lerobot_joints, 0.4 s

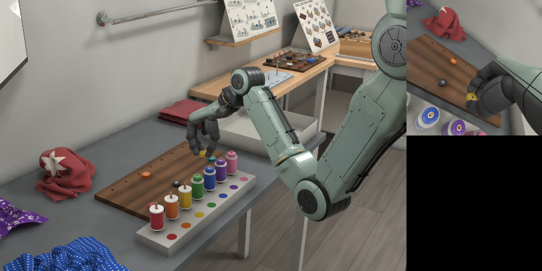R joints -7 16 115 10 -95 -13, 617 117 112, 1 0 -100, 91 40 1, 16, tips 20 38 149, 31 73 150, 8 74 150, -13 50 69. Torso joints 570. Base. Camera -435 684 701, 80 -43 -41, -47 -88 1
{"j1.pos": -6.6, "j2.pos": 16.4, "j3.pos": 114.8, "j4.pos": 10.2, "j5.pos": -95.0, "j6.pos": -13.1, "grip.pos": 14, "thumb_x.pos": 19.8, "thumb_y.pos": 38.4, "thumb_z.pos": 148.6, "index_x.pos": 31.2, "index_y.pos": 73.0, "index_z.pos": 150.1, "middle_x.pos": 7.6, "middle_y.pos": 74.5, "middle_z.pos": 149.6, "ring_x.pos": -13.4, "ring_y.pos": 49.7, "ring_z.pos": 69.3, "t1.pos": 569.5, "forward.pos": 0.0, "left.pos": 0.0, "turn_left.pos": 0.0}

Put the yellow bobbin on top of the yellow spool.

{"j1.pos": -16.2, "j2.pos": 13.1, "j3.pos": 126.0, "j4.pos": 5.6, "j5.pos": -102.4, "j6.pos": -6.3, "grip.pos": 1, "thumb_x.pos": 20.6, "thumb_y.pos": 48.3, "thumb_z.pos": 145.9, "index_x.pos": 30.3, "index_y.pos": 67.7, "index_z.pos": 148.7, "middle_x.pos": 7.5, "middle_y.pos": 70.2, "middle_z.pos": 148.3, "ring_x.pos": -13.4, "ring_y.pos": 51.2, "ring_z.pos": 67.7, "t1.pos": 569.6, "forward.pos": 0.1, "left.pos": 0.0, "turn_left.pos": 0.0}
